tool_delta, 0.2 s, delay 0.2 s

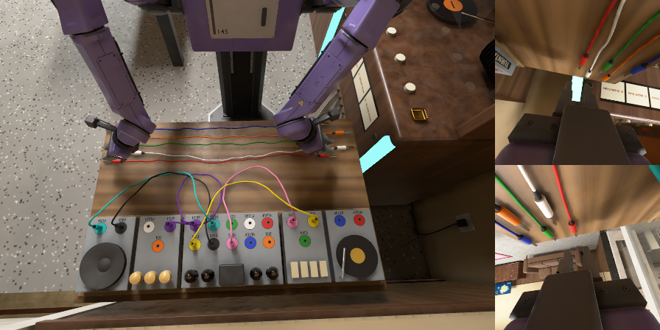R -414 727 328, -68 73 -2, 2 -1 -100, 22. L 260 716 349, 68 73 2, -5 2 100, 22. Base. Camera 802, 1 93 37, 100 -2 0

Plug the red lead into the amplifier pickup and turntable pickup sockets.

R519496519500496498500 L519507532499497503500 B500500500
